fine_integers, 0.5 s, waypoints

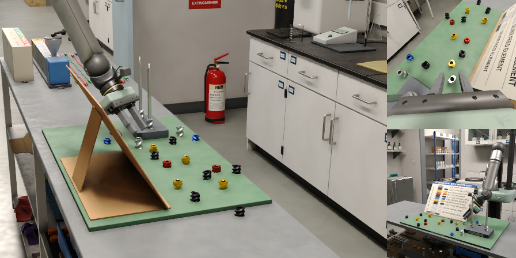R 587 6 74, 39 -56 -73, -82 -57 0, 35. Base. Camera 97 -1693 661, 35 88 -32, 93 -36 1
58678,556,7442,23433,-12266,9221,3483,0,0,0

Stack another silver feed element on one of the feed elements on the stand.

58679,709,3291,23415,-12290,9223,3483,5,-12,0
